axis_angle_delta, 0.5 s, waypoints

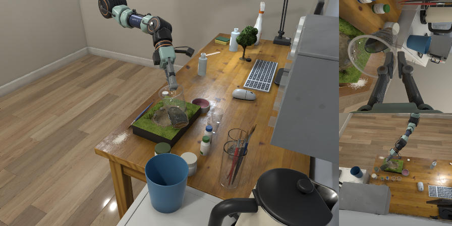R 321 -409 206, 27 -75 -60, 21 -57 80, 7. Base. Camera 368 -1179 624, -6 82 -57, 100 8 0

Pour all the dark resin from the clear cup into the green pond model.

position: -0.4 1.1 -1.4; rotation: -0.94 -0.35 -0.01 7.7; gripper: 0.0
